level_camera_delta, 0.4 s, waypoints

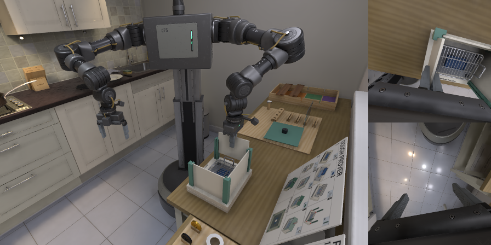R -360 476 800, 0 100 0, 98 0 -18, 110. L 193 519 743, 1 100 1, -61 1 -79, 3. Base. Camera 1413, -3 47 88, 100 6 0

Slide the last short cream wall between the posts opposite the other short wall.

R500500500 L499538500500500500497 B500500500
